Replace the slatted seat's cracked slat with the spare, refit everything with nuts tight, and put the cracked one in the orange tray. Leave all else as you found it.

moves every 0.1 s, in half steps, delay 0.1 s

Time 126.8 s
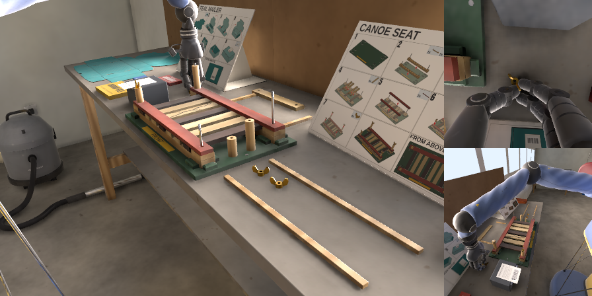C525 R468598590500600500450500587000t500492675i515510677m485508677e462481484

R499496497t500475501i500522501m500521501
R499474497t500476501i500524500m500519501
R498448499t500488501i500518500m500514501
R496428498t500501500i500502500m500503500
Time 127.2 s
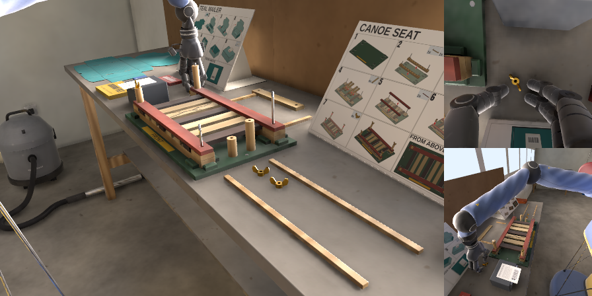C525 R468595589500600500450500587045t500464676i515534677m485530678e462478483

R496422498t500507500i500493500m500498500
R498422499i500491501m500496500e486460498
R500422500e483458499
R496424498e483460499
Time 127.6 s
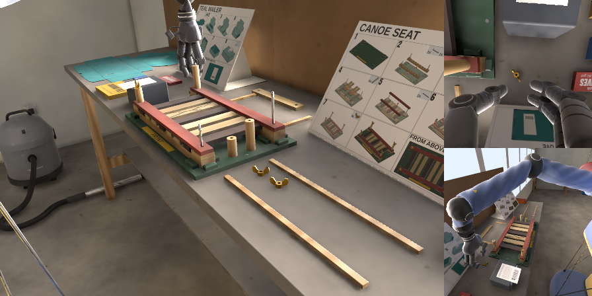C525 R468580589501600500450500587038t500469676i515531678m485529678e460469482

R493426495500496500500e480450496
R483444479500486500500e486442483
R473462462500472500500e500444470
R457480438499454502500e520450450
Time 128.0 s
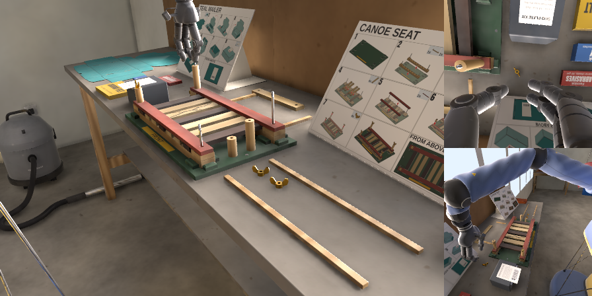C525 R466567587501600500444500583037t500470676i515529678m485529678e458456477

R442486416499440502500
R430490400499428502500e541458426
R424488393499422502500
R420488392499418502500
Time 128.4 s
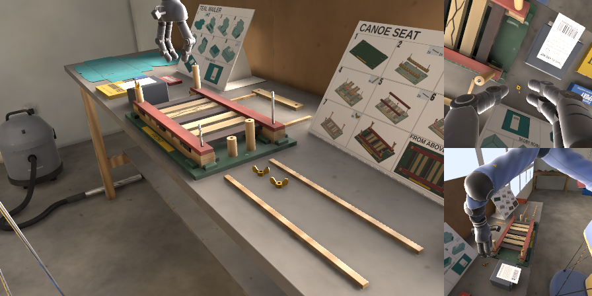C525 R456565572501600500418501557036t500470676i515529678m485529678e463448466

R420488392499420502500
R421488396499422502500e508450436
R428490404497426501500
R439494419497438501500
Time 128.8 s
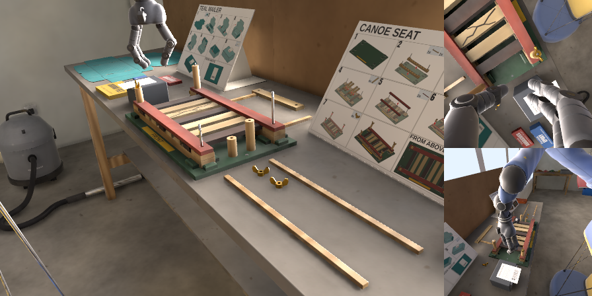C525 R438563547501600501400501496036t500470676i515529678m485529678e467434447

R454502439497454503500
R472520464497472503500
R486532483499484502500
R492526494
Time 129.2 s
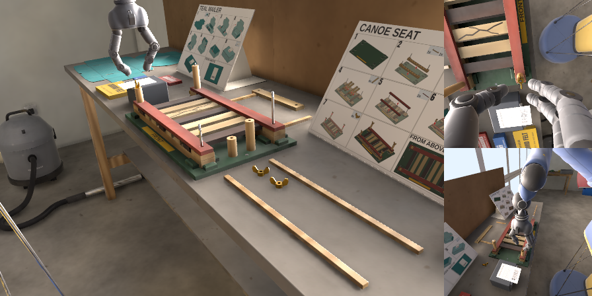C525 R430565536501600500406501467036t500470676i515529678m485529678e468433444

hold
hold
hold
hold
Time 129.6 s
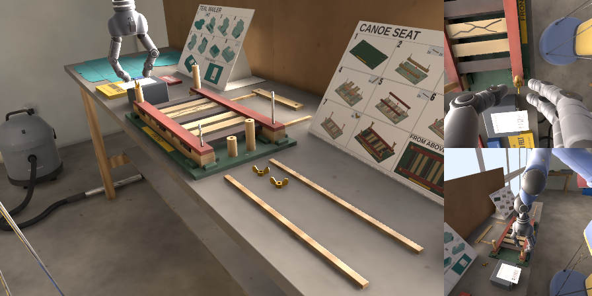C525 R429567535500600501406500465036t500470676i515529678m485529678e469434444

hold
hold
R497506501498510499500t500504500i500494499m500495500e502506505
R496516498498522499500
R494524498500522500500t500504500i500495500m500495500
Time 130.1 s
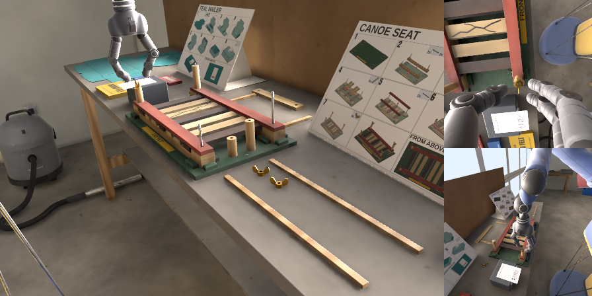C525 R430568535500600500405500470032t500472676i515526678m485526678e469435445

R496526500500518500500t500504500i500496500m500495500
R497524501t500504500i500496500m500495500
R496522500500504500500t500504500i500495500m500495500
R496514500t500504500i500496500m500495500e502508505
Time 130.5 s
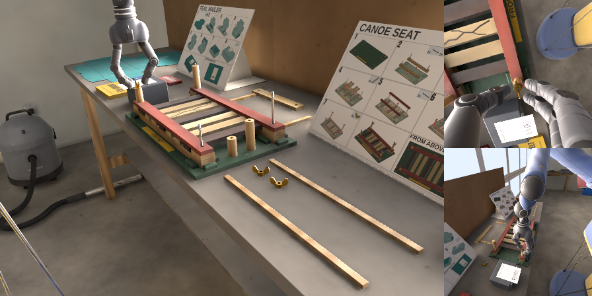C525 R429574535500600500402500480021t500477676i515521678m485520678e471440447

Rt500504500i500496500m500495500
Rt500504500i500495500m500495500
Rt500504500m500495500
Rt500499500i500495500m500499500
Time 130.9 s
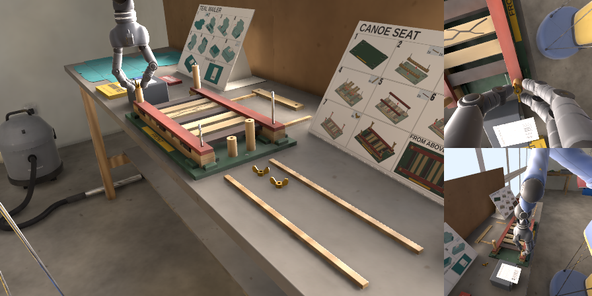C525 R429575535500600500402500481012t500481676i515516678m485515678e471439447

R497498501500492500500i500495500
R497498501500458500500i500495500m500500499
R497500501500422500500i500495500
R498498499500402500500i500500499m500499500e476470505
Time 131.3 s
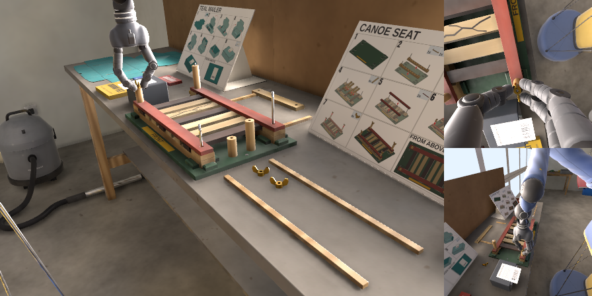C525 R429575535500600500405500469011t500480676i515511678m485515678e470438447

R498498499500396500500t500505499i500497499m500496499
R497498501500396500500t500506498i500496498m500495499e472468505
R497498501502396501500i500493497
R497498501502396501500t500506498i500491497m500496499e472470505
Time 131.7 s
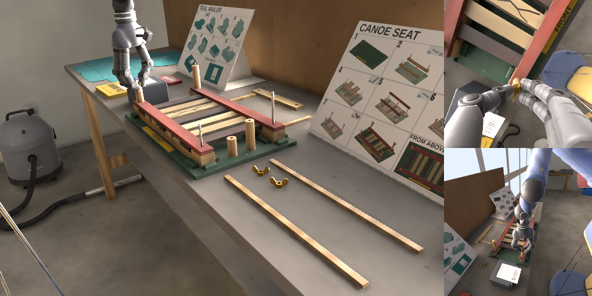C525 R429575535500600500458500409008t500481676i515513679m485511677e463430448

R497498501502396501500i500491496
R497498501500396500500t500506498i500490496m500497499e466470509
R497498501500396500500t500507498i500490496m500497499
R497498501500396500500t500508498i500489496m500496499e463472510
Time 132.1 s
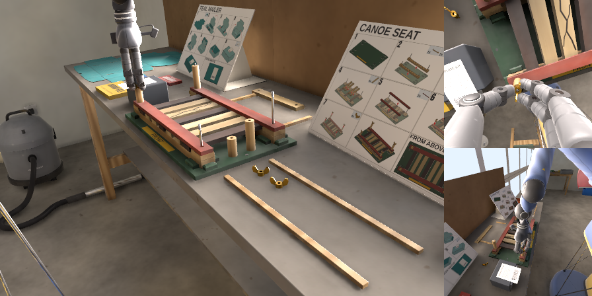C525 R429575535500600500522500402005t500482676i515512678m485509677e458425449

R497498501502396501500t500508497i500488495m500496498
R497498501502396501500t500509497i500487495m500495498e463472510
R498498499500396500500t500510496i500486494
R497498501500394500500
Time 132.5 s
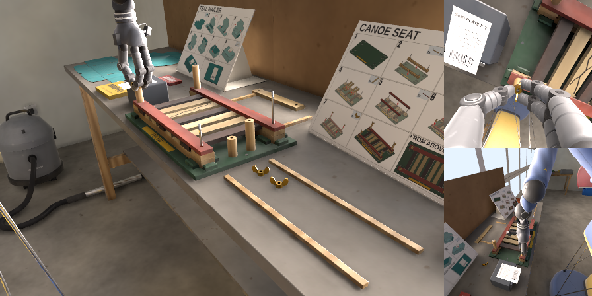C525 R429575535500600500587500451004t500483676i515512678m485508676e447417452

R496498500500396500500t500512495i500485494m500494497e462478512
R498498499500396500500
R497498501500396500500t500513495i500483493m500493497e457478514
R497498501499396502500
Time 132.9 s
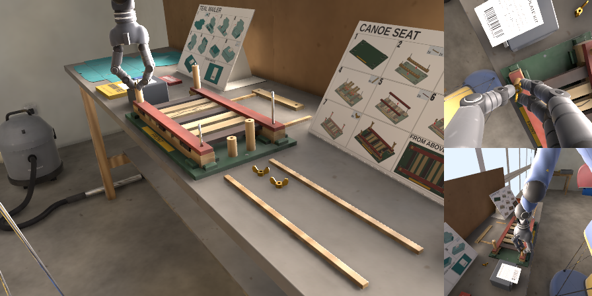C525 R429575535501600500597499524003t500483676i515511678m485507676e438412454

R497498501499404502500t500514494m500492496e459482515
R496498500500438500500t500515494i500482492m500491496
R496498498500476500500
Rt500516493i500481492
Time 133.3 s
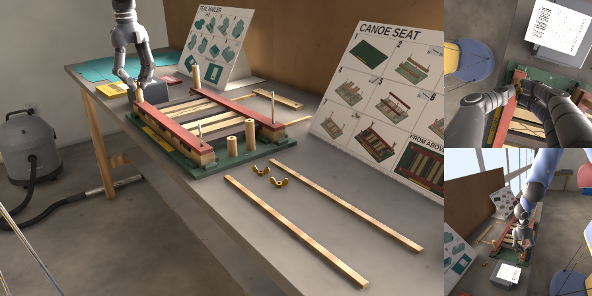C525 R429575535500600500571500571003t500484676i515511678m485507676e432409456

hold
Rt500512495i500485494m500493497
Rt500504498i500495498m500497499
R496498500500500500500t500499500i500501500m500501500
Rt500498500i500502500m500502500
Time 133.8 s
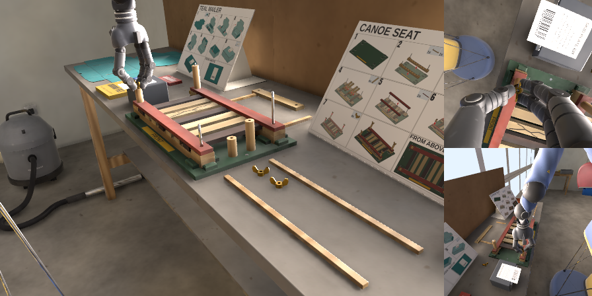C525 R429575535500600500569500572004t500483676i515512679m485508676e432409456

Rt500497500i500503500m500503500
Rt500496500i500503500m500504500
R498498499500508500500t500488500i500515499m500517500
R498498499500544500500t500485500i500518499m500520501
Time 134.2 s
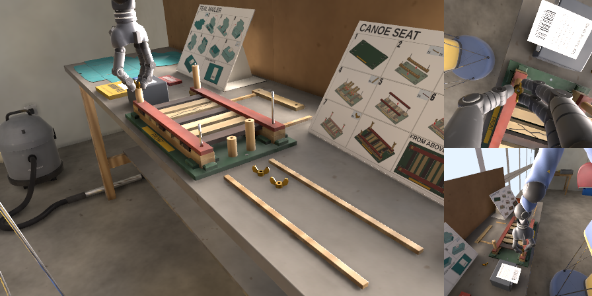C525 R429575535500600500569500572011t500480676i515515679m485511676e432409456

R499498502501582498500t500490500i500514499
R499498502499602497500t500496501m500509501e545526491
R497498501498606499500
R496498500500606500500e546528489
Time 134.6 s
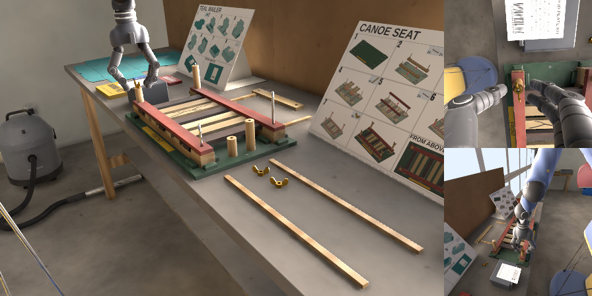C525 R429575535500600500598500522042t500467676i515532678m485531678e442413453

R496498500500606500500
R498498499499606497500
R497500501498608499500e542532494
R497498501498608499500
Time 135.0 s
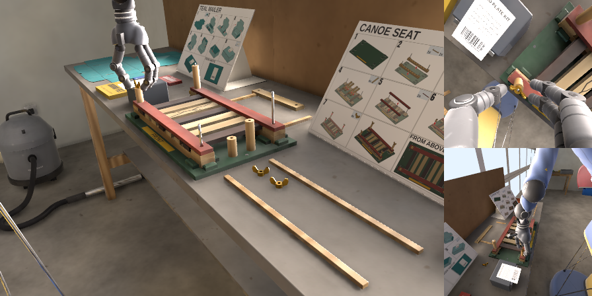C525 R429575535500600500585500448042t500467677i515532678m485532678e451419451

R497498501498606499500
R497498501499606497500e539534495
R497500501501604498500
R497498501501604498500e535532495
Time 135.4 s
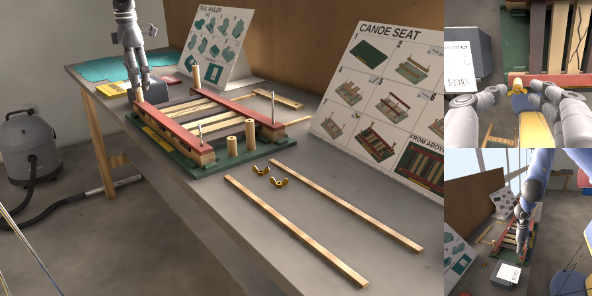C525 R429575535500600500534500406042t500467677i515532678m485532678e457424449

R496498500498602499500
R497498501498602499500
R497500501498602499500e529536497
R497498501500602500500
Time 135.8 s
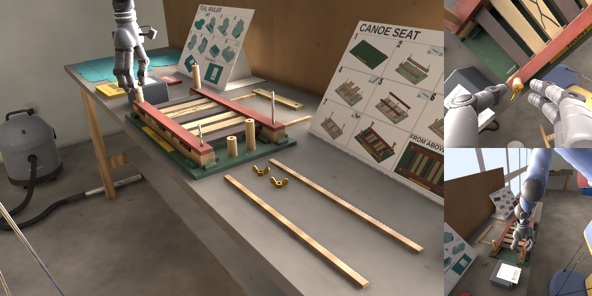C525 R429575535500600500453500412042t500467677i515532678m485532678e466432448

R497498501501600498500e525532498
R497498501498602499500
R497498501498602499500e523534501
R497498503498602499500
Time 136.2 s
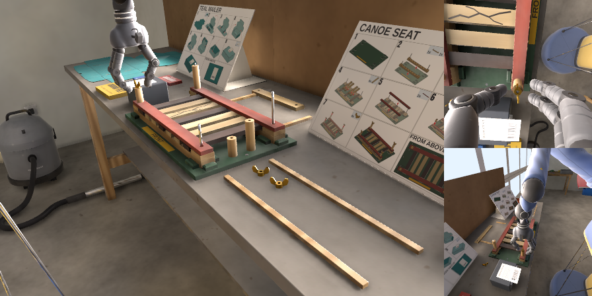C525 R429575535500600500410500457042t500467677i515532678m485532678e470437447

R496500500498602499500e522534501
R496498500500602500500
R498498499501602498500
R497498501498600499500e519532502
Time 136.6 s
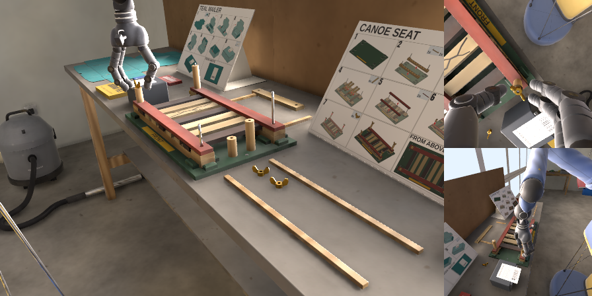C525 R429575535500600500408500538042t500467677i515533678m485532678e476446446

R496500500498602499500
R497498503498602499500e516530503
R497500501500596500500
R497498501500566500500
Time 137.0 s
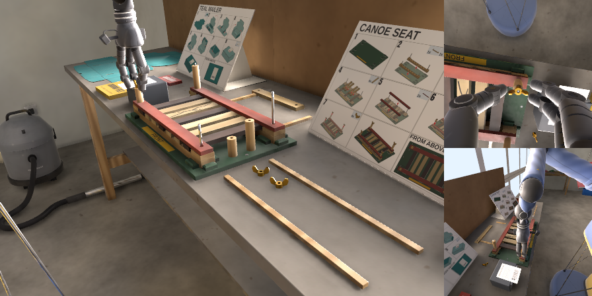C525 R429575535500600500457500590042t500467677i515532678m485532678e479452446

hold
hold
hold
R497498501501540498500t500506499i500496500m500496500e504510502
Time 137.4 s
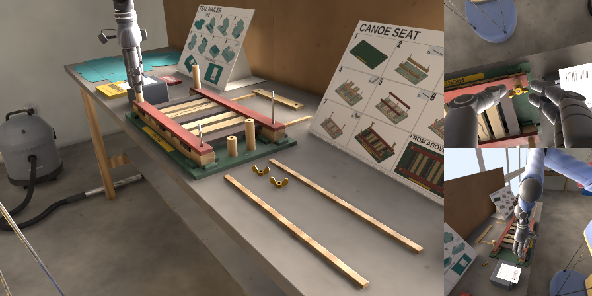C525 R429575535500600500476500597042t500467677i515532678m485532678e480453446

R497498501499580497500
R497498501498600499500t500505500i500496501m500496501e515530500
R498498499500600500500t500504500i500496500m500496500
R498498499500574500500t500504500i500495500m500495500
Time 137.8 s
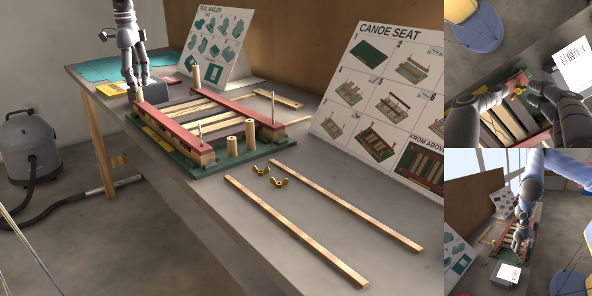C525 R429575535500600500530500595033t500473676i515529678m485528678e483458446

R497500501500536500500t500505500i500495500m500495500
Rt500504500i500495500m500495500
Rt500504500i500495500m500495500
Rt500504500i500495500m500495500
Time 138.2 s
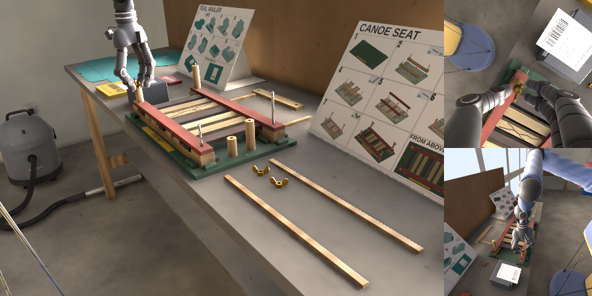C525 R429575535500600500553500585022t500478676i515523678m485522678e483460446

Rt500504500i500495500m500495500
Rt500504500i500495500m500495500
Rt500504500i500495500m500495500
Rt500499500i500495500m500495500
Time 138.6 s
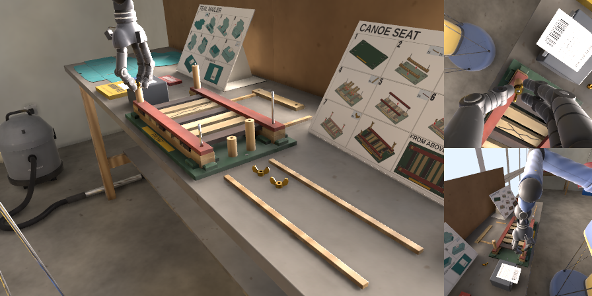C525 R429575535500600500553500585012t500482677i515517678m485516678e483460446

Ri500500499m500495500
Rm500495500
Rm500495500
R496498498500476500500t500504499i500497499m500498499e493488501
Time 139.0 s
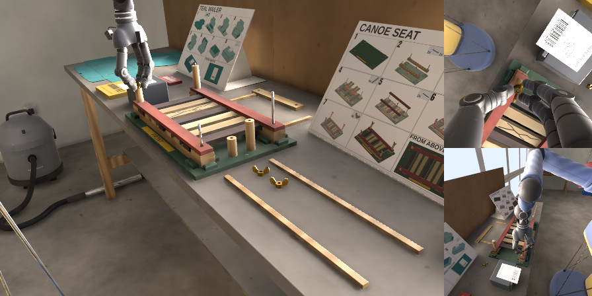C525 R429575535500600500553500585011t500481677i515517678m485511678e483460446

R496498498500436500500t500509497i500492498m500494497
R496496500500408500500t500513495i500489497m500492496
R497498501500398500500t500512494i500487495m500492496e489476500
R497498501500398500500t500514494i500485494m500492496
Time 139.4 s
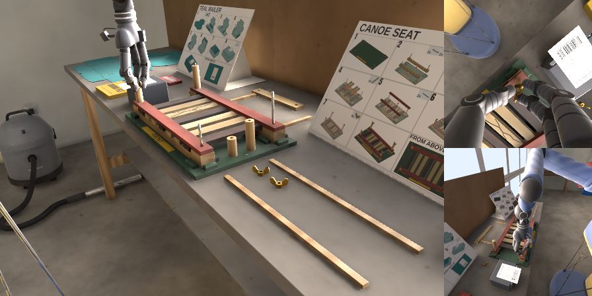C525 R429575535500600500508500600004t500484676i515516678m485507676e481455447

R497496501500396500500t500515493i500484494m500492496e485470500
R497496501500398500500
R496496500502398501500t500516493i500484494m500492497e486472498
R496496500502398501500
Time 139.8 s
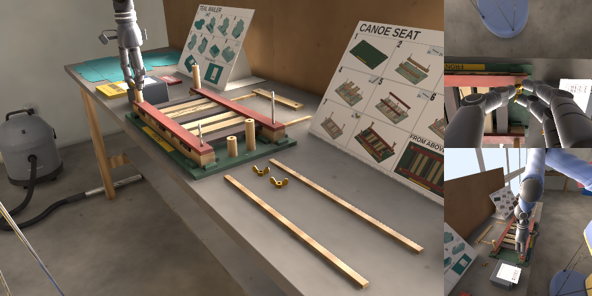C525 R429575535500600500439500579003t500485675i515515678m485506676e477449447

R496496498500398500500e482470501
R496498498500398500500
R496498500500398500500e479470504
R498498499500398500500
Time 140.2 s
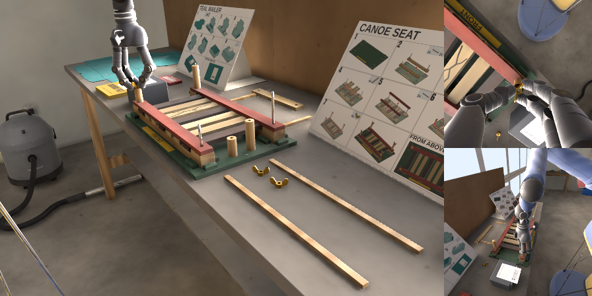C525 R429575535500600500402500517003t500485675i515515678m485505676e473442447

R498498499500398500500e476470505
R496498498500398500500
R496498498500398500500e473470506
R498498499500398500500
